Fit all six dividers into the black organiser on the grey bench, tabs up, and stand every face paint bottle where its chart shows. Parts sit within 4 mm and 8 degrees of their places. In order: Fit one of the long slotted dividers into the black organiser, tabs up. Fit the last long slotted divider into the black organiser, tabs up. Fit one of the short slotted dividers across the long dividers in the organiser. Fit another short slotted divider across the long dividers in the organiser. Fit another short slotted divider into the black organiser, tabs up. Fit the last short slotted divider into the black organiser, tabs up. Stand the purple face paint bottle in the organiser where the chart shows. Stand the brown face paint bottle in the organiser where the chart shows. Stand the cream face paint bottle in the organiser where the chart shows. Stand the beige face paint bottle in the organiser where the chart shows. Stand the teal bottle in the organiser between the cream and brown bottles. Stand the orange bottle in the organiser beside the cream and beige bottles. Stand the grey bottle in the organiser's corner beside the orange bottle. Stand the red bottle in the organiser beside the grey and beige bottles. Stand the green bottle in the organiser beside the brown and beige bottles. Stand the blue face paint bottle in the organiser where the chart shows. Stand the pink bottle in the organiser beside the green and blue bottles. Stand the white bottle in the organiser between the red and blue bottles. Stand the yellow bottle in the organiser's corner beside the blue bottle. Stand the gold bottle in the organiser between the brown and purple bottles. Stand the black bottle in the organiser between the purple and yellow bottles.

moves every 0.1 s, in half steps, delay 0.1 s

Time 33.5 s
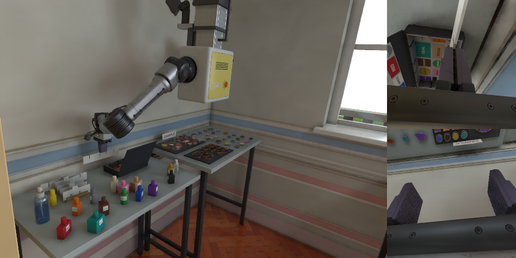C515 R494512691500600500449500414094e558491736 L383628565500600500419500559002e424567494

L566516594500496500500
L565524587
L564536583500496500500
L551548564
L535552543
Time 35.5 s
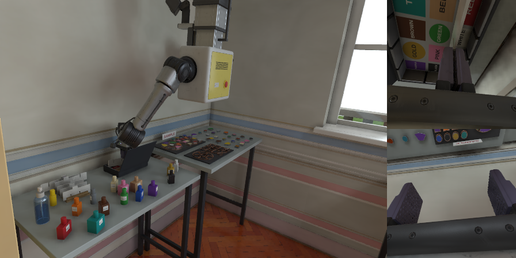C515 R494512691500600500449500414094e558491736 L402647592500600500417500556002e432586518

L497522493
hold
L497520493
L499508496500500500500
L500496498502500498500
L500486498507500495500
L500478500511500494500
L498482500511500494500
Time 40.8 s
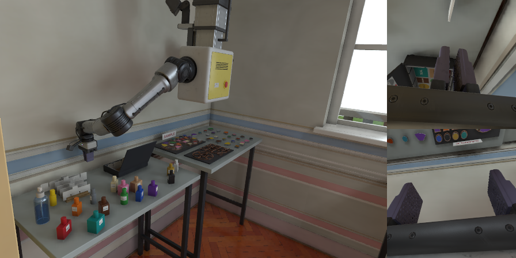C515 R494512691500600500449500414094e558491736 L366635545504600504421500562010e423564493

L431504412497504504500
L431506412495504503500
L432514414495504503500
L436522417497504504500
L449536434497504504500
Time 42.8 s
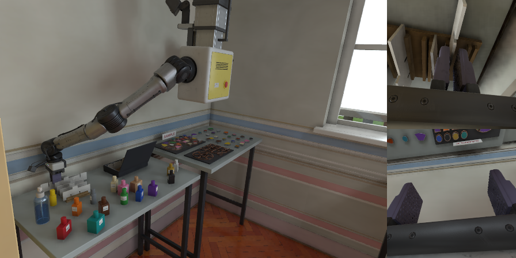C515 R494512691500600500449500414094e558491736 L341652514500600500425500566010e413566509

hold
hold
L500498498500500500490
hold
hold
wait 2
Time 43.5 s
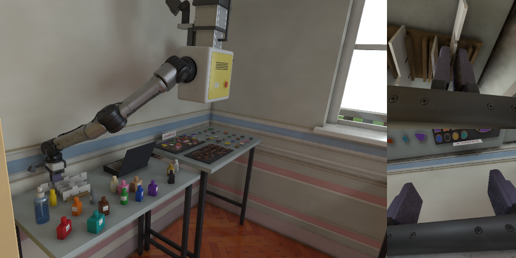C515 R494512691500600500449500414094e558491736 L342652514500600500425500566005e413566509

hold
hold
hold
L502474500
L502444500
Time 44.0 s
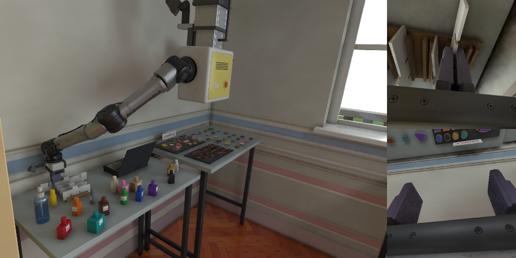C515 R494512691500600500449500414094e558491736 L342652514500600500425500566002e413566509

L502426498500494500500
L506428501500486500500
L519444508500476498500
L530458512500466498500
L540470515500462500500
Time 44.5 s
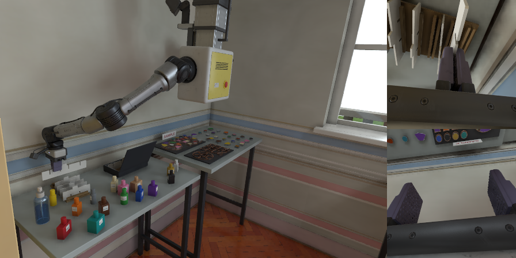C515 R494512691500600500449500414094e558491736 L344635515500600500417500555002e417560495

L542474516500462500500
L544478516502462498500
L541478518502460498500
L543482520500460500500
L543482520500462500500
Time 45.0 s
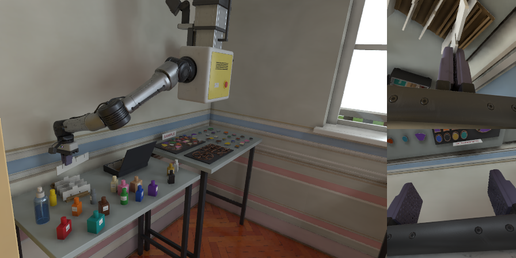C515 R494512691500600500449500414094e558491736 L355629519500600500403500523002e423555485

L545484522500462500500
L543484522500462498500
L542484524500462498500
L542484524500462500500
L542486524500460500500
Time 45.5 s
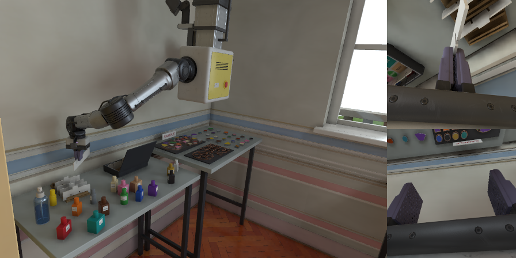C515 R494512691500600500449500414094e558491736 L367624525500600500401500488002e428552479

L542488526500460500500
L541488530500462498500
L539488532502462500500
L539490532502462500500
L539492534500462500500
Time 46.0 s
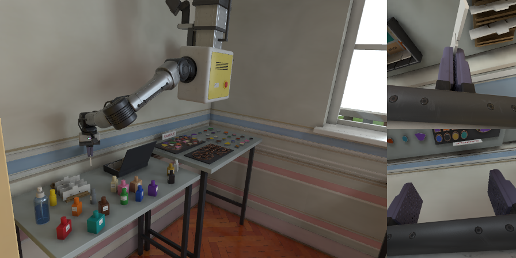C515 R494512691500600500449500414094e558491736 L378621533499600500411500454002e432552476

L536492535500462498500
L534494539500460498500
L533496541500460500500
L531496542500462500500
L529498542500462500500
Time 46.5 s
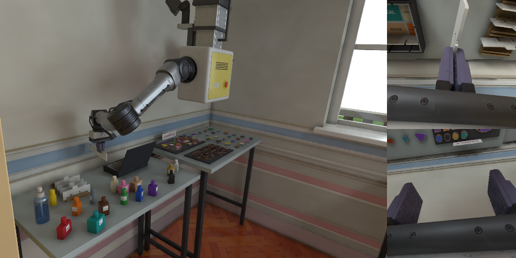C515 R494512691500600500449500414094e558491736 L387619543500600500433500426002e435558478

L529500542500462500500
L529502544500462500500
L527504544500462500500
L526504546500462500500
L524506545500462500500
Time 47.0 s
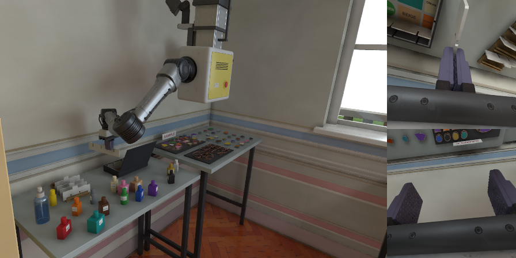C515 R494512691500600500449500414094e558491736 L394619554500600500462500407002e438568484

L524508545500462500500
L522510545500462500500
L524514545500462500500
L522516545500462500500
L523516543500462500500
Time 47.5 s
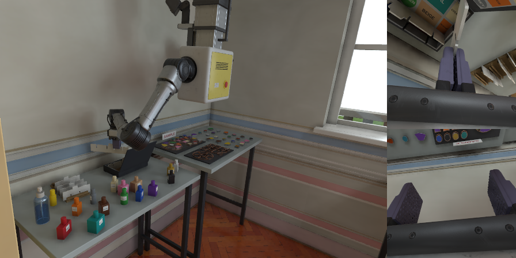C515 R494512691500600500449500414094e558491736 L401622566500600500497500400002e442580495

L523516543500462500500
L523518543500462500500
L523520543500462500500
L523522541500462500500
L523524539500462500500
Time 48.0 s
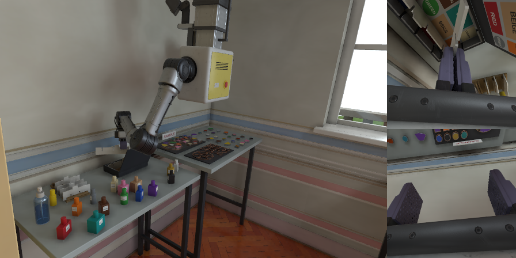C515 R494512691500600500449500414094e558491736 L406627577500600500532500405002e449590508

L523526539500462500500
L521528539500462500500
L522530537500462500500
L520530536502462502500
L518534534500462502500
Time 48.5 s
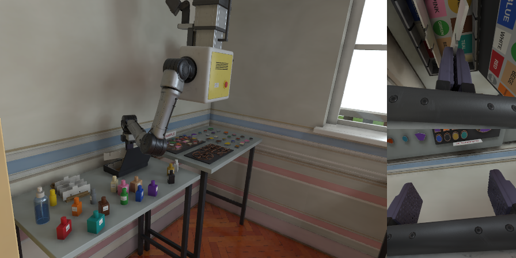C515 R494512691500600500449500414094e558491736 L412634587500600500563500422002e458597520

L517536530500462500500
L514534523500466500500
L510530514500472500500
L503520505500484500500
hold
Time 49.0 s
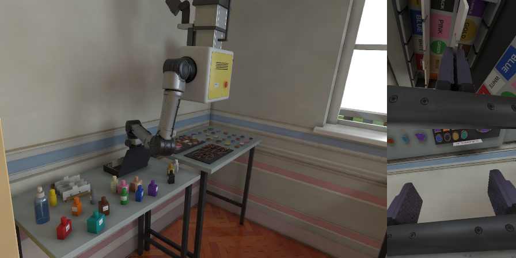C515 R494512691500600500449500414094e558491736 L416643593500600499583500444002e467601530

L500500500
hold
hold
hold
Le484496487
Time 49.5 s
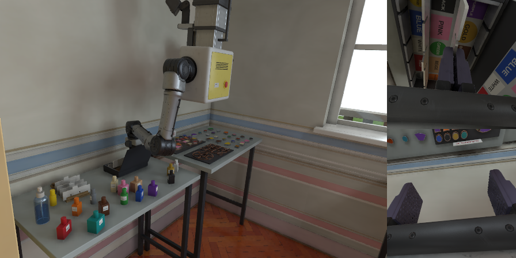C515 R494512691500600500449500414094e558491736 L416643594500600500583500445002e467601530

Le455486467
L496498499e431478453
Le423472453
L500500500e422468457
Le423464463
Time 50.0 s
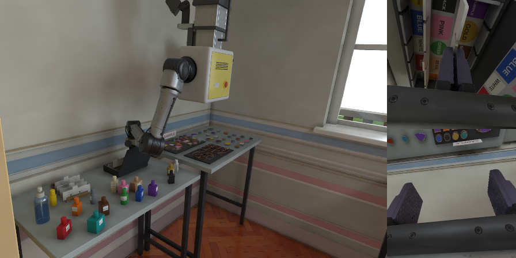C515 R494512691500600500449500414094e558491736 L415643594500600499583500444002e455597523

Le424462470
Le425460476
Le426458482
Le427456487
Le430454493
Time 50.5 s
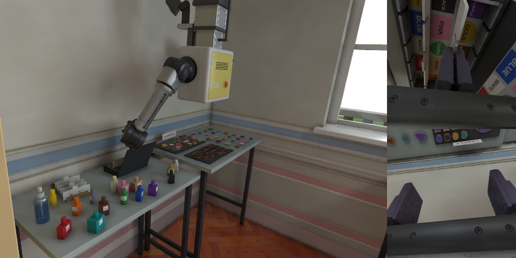C515 R494512691500600500449500414094e558491736 L416643594500600500583500445002e435587515

Le433452498
Le436452503
Le440452507
Le443454512
Le460466509
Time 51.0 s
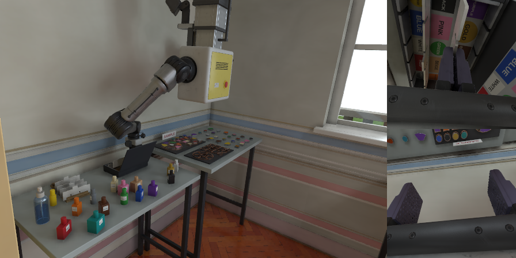C515 R494512691500600500449500414094e558491736 L416643594500600500583500445002e418575515

hold
hold
hold
L500500500
hold
L500504500
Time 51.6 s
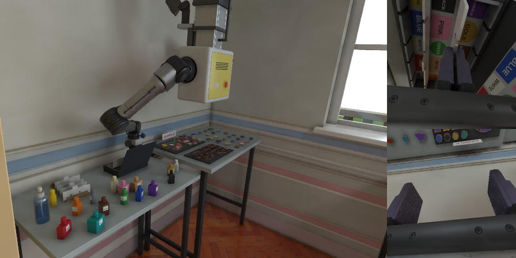C515 R494512691500600500449500414094e558491736 L416643594500600500583500445002e413571516

L500510500
L500524500
L500534498
L500536500
L500532500
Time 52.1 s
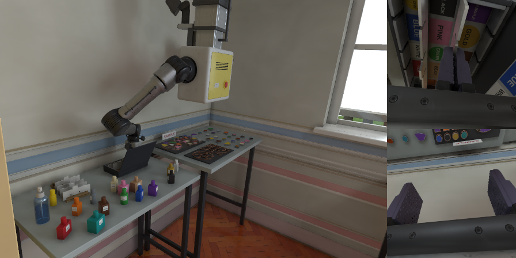C515 R494512691500600500449500414094e558491736 L415649593500600500583500445002e414573517

L500520500
hold
hold
L500500500500500500512
hold
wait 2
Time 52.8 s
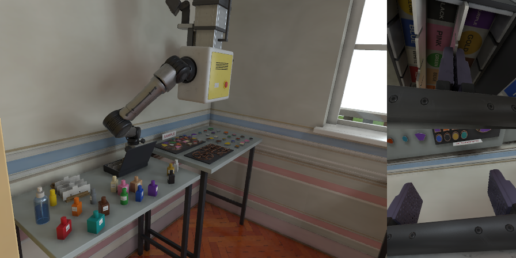C515 R494512691500600500449500414094e558491736 L415652593500600500583500445002e416574518

hold
hold
hold
hold
hold
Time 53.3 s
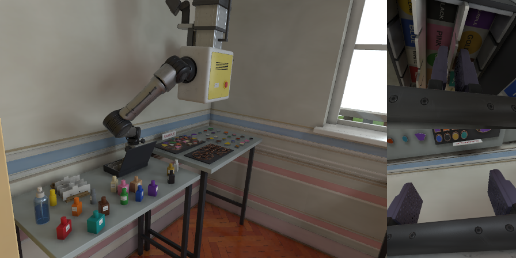C515 R494512691500600500449500414094e558491736 L416652593500600500583500445014e416574518

hold
L500470500500500500510e489484494
L495442495e481472482
L473432473e479458461
L455438447e480448443
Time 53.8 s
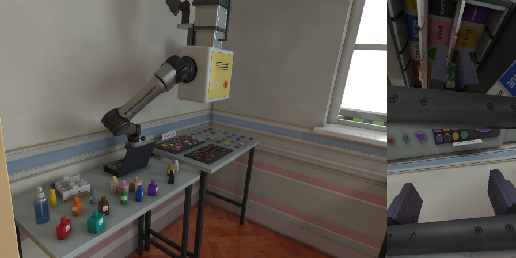C515 R494512691500600500449500414094e558491736 L415646593500600500583500444014e414571517

L438452426e484440432
L430470418e490440431
L428482416
L426488415
L425492413
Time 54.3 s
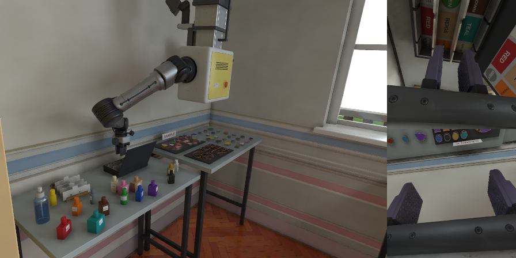C515 R494512691500600500449500414094e558491736 L400635575500600500583500445024e410557501

L425494413
L427494413500502500500
L426494415
L427496413
L424496415e499468482
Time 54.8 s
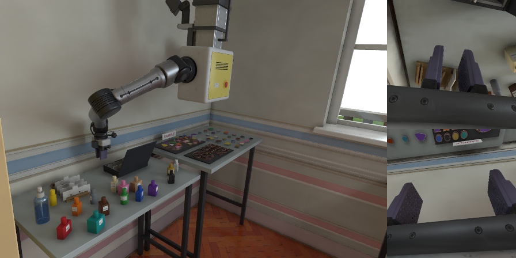C515 R494512691500600500449500414094e558491736 L380633552500600500583500444024e412546489

L425500413
L425504413
L428512414
L431520420
L445534435
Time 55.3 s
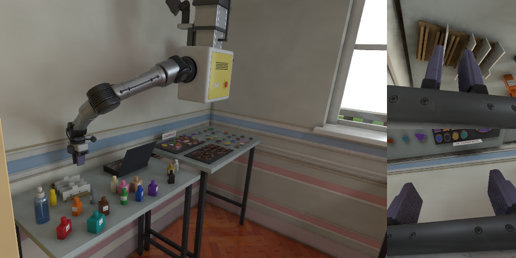C515 R494512691500600500449500414094e558491736 L360634529500600500583500444024e412541486

L460542454
L480530478
L493512493
hold
hold
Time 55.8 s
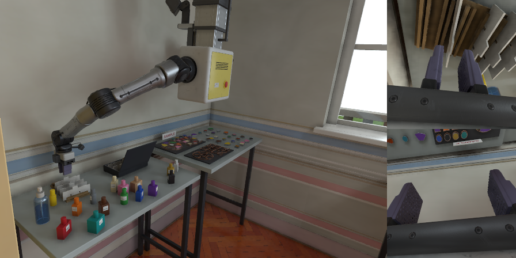C515 R494512691500600500449500414094e558491736 L351641518500600500583500444024e411546491

L502520502
L502538502
L502542502
L500532500
L498516500
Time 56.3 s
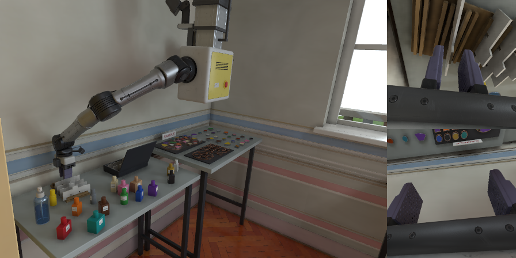C515 R495512691500600500449500414094e558491736 L352647518500600500583500444024e411550494

hold
hold
L500500500500500500476
hold
hold
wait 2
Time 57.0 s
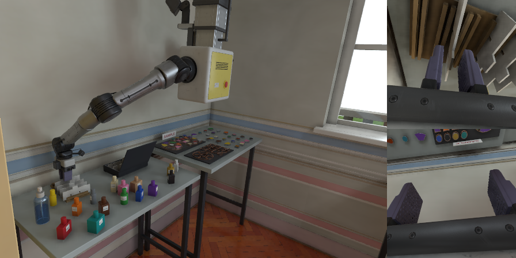C515 R494512691500600500449500414094e558491736 L351649518500600500583500444019e411552495

hold
hold
hold
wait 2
L500474500
L502446502500502500500
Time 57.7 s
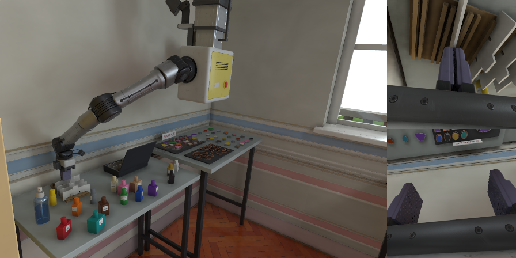C515 R494512691500600500449500414094e558491736 L351649518500600500583500444002e411552495

L503432505500510500500
L510436512500520500500
L522450526500530498500e503460474
L530462536500536498500e501470482
L534472545500538500500e500478488
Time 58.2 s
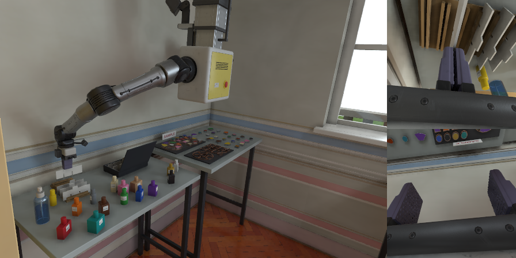C515 R494512691500600500449500414094e558491736 L354634521500600500574500433002e412542487

L538480548500536500500
L540484548500536500500
L540486548500538498500
L540490548502538498500
L540494550502536500500
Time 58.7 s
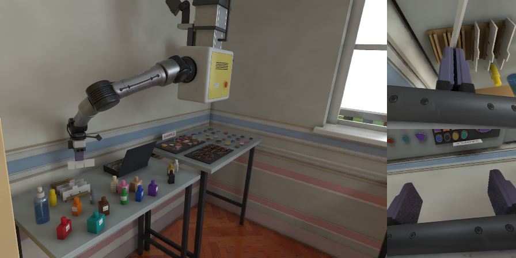C515 R494512691500600500449500414094e558491736 L364629533500600499548500412002e412538485

L540498550500536500500
L540502550500538500500
L540502550500538500500
L542502548500536498500
L542504548500536498500
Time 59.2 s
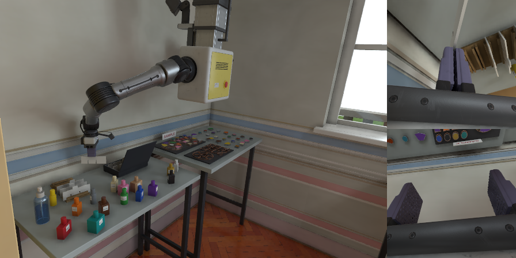C515 R494512691500600500449500414094e558491736 L374628547500600500515500401002e411540487

L540504548500536500500
L540506548500536500500
L540506550500538500500
L540508548500538500500e489518526
L540512548500536500500e486516530
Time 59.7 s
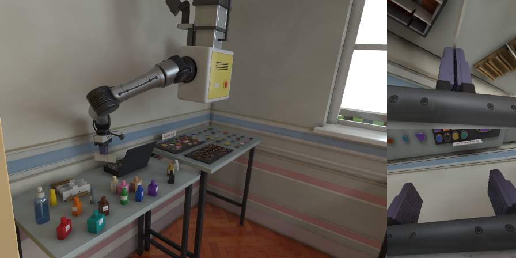C515 R494512691500600500449500414094e558491736 L385629559500600500481500402002e410545492

L538516546500536500500e490522531
L537524543500536500500
L528530534500534500500
L516532521500526500500
L509522508500514500500
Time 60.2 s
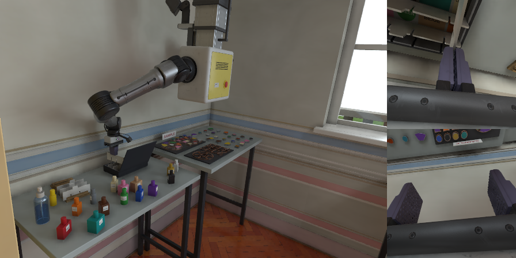C515 R494512691500600500449500414094e558491736 L394635571500600500450500413002e407551500

hold
L500500500
hold
hold
L498502500500502500500
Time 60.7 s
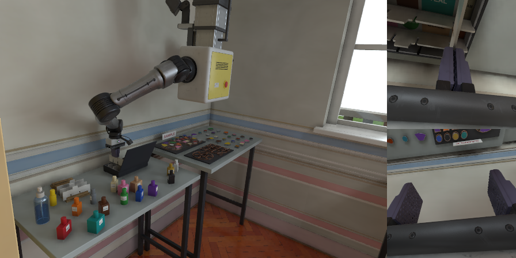C515 R494512691500600500449500414094e558491736 L395637572500600500445500416002e407553501

L496508499
L498516502
L500522500
L502516500
hold
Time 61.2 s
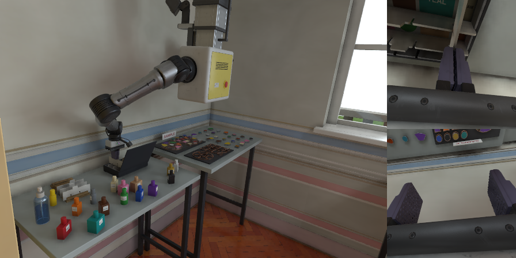C515 R494512691500600500449500414094e558491736 L395641572500600500444500417002e408554502

hold
hold
L498504500
L498510500
L500522500
L502532500
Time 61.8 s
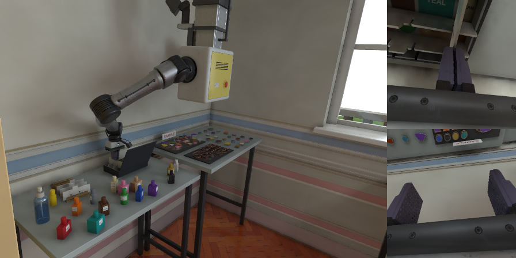C515 R494512691500600500449500414094e558491736 L395642572500600500444500417002e408555503

L500538500
L500530500
L498516500
hold
hold
